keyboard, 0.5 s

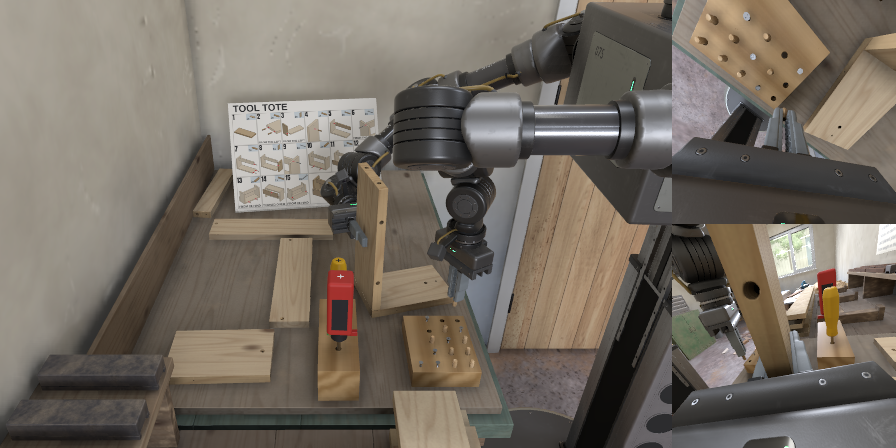R 73 565 899, 28 -1 -96, -96 0 -28, 18. L 238 632 813, 0 100 0, -49 0 87, 6. Base. Camera 741, 0 51 86, 100 -1 0

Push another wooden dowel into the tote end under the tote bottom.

R> x18 L> a28 r1 w101 x6
